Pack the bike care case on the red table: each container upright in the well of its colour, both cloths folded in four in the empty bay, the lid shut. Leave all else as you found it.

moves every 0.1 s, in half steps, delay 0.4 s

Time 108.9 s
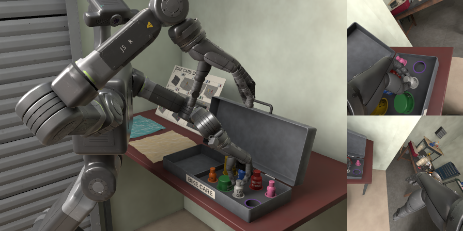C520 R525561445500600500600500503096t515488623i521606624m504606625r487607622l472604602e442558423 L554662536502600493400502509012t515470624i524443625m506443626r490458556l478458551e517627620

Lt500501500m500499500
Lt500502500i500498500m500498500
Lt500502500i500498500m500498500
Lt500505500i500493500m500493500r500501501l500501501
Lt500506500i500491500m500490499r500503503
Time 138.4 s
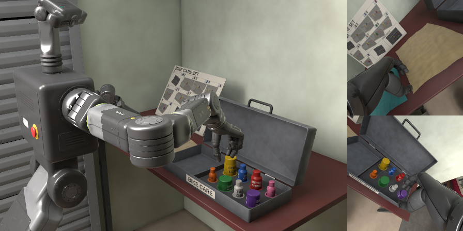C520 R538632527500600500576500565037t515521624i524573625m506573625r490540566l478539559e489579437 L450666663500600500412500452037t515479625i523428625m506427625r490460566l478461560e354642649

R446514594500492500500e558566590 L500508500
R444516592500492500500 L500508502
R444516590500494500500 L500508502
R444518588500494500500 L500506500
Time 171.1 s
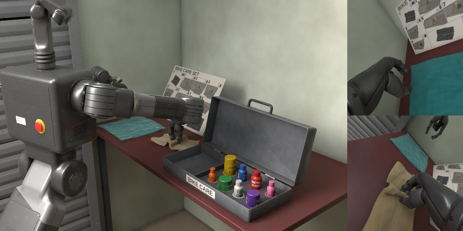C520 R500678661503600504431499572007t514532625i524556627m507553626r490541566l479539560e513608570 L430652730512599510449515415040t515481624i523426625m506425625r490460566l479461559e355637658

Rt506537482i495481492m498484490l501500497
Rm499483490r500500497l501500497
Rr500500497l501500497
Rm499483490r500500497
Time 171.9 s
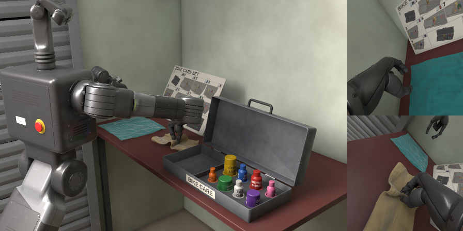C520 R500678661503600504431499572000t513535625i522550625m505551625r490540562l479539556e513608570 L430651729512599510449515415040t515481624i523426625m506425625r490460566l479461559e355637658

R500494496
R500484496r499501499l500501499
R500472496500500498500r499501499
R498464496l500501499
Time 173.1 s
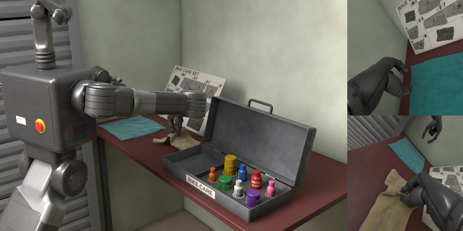C520 R499668660504600504431500572000t514535625i524549625m506551626r490542556l478542551e515602568 L430651730512599510449515415040t515481624i523426625m506425625r490460566l479461559e355636658

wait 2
R498488498
R496478498498500502500
R496466496
R492458494
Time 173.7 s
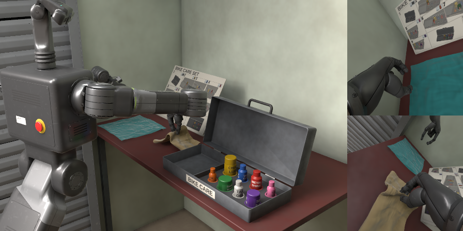C520 R499666660504600504431500572000t514535625i524549625m506551626r490543556l478542551e516601567 L430652730512599510449515415040t515481624i523426625m506425625r490460566l479461559e355636658

R490454492498500502500
R488454490
R486456486498502502500e508474490
R486460482498504502500e510472486
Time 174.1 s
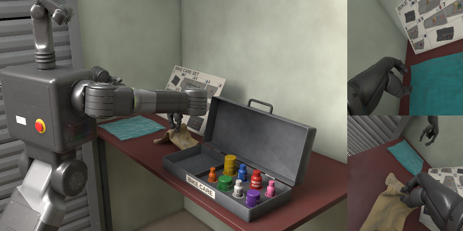C520 R499662660503600503431500572000t514535625i524549625m506551626r490543556l478542551e516599567 L430652730512599510449515415040t515481624i523426625m506425625r490460566l479461559e355636658

R484464478498506502500
R480468474498506502500
R482474468500506502500
R484482462498506502500
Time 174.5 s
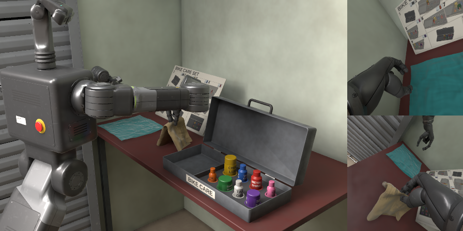C520 R496653658502600502431500573000t514535625i524549625m506551626r490543556l478542551e518595565 L430652729512599510449515415040t515481624i523426625m506425625r490460566l479461559e355636658

R490488462498506502500
R492492468
R496496476500502500500
R496498484500502500500
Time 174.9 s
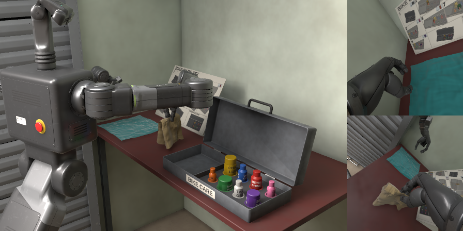C520 R493647653501600501435500576000t514535625i524549625m506551626r490543556l478542551e521590560 L430651730512599510449515415040t515481624i523426625m506425625r490460566l479461559e355637658

R498498490
R498498494
hold
R498498498
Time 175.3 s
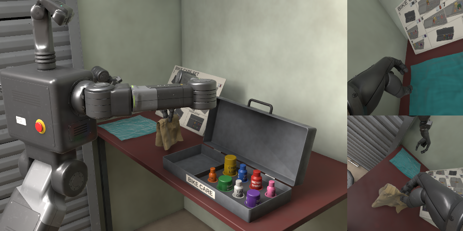C520 R491645646500600500437500578000t514535625i524549625m506551626r490543556l478542551e523589553 L430651729512599510449515415040t515481624i523426625m506425625r490460566l479461559e355637658

hold
hold
hold
hold
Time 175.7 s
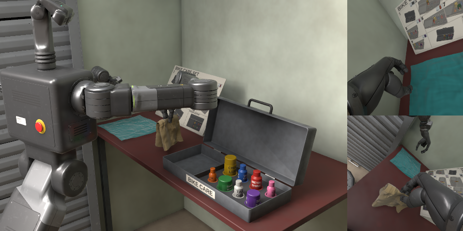C520 R491645645500600500437500578000t513535625i524549625m506551626r490543556l478542551e523589552 L430651729512599510449515415040t515481624i523426625m506425625r490460566l479461559e355637658

R496498500
hold
hold
hold
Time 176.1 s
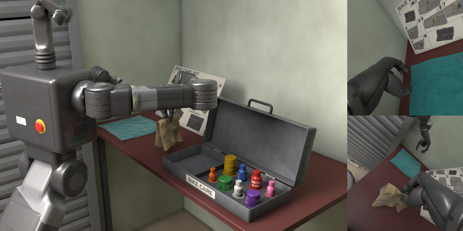C520 R491645645500600500437500578000t513535625i524549625m506551626r490543556l478542551e523589552 L430651729512599510449515415040t515481624i523426625m506425625r490460566l479461559e355637658

hold
hold
hold
hold
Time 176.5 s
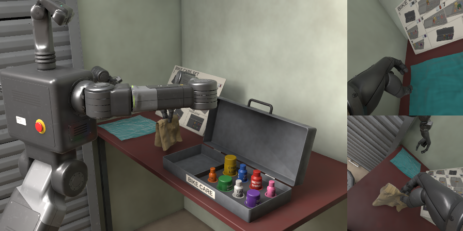C520 R491645645500600500437500578000t513535625i524549625m506551626r490543556l478542551e523589552 L430651729512599510449515415040t515481624i523426625m506425625r490460566l479461559e355637658

hold
R502500488500502500500
R506504478500504502500
R510506466502504502500e508500464
R514508458504504502500e508500456
R518510454
R518512454502502502500
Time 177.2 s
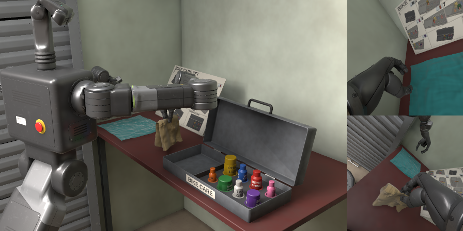C520 R491645644500600500438500578000t513535625i524549625m506551626r490543556l478542551e523589552 L430652730512599510449515415040t515481624i523426625m506425625r490460566l479461559e355637658

R518512456504502504500
R520512456504502504500
R522512458504502504500
R520512458504500504500
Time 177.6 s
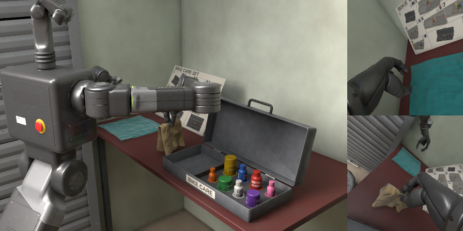C520 R494648636499600502440498580000t513535625i524549625m506551626r490543556l478542551e525589542 L430651729512599510449515415040t515481624i523426625m506425625r490460566l479461559e355636658

R522514458504500502500
R522516458504500502500
R524516460504500504500
R522514460504500504500
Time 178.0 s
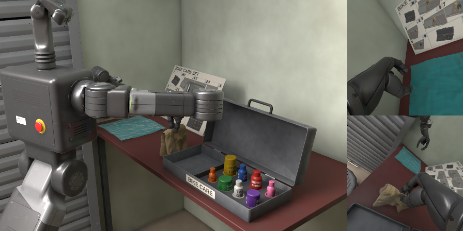C520 R499651627496600504441494581000t513535625i524549625m506551626r490543556l478542551e526592531 L430652729512599510449515415040t515481624i523426625m506425625r490460566l479461559e355636658

R524514460506500504500
R524514462506500504500
R526514460504500504500
R526514460504500504500
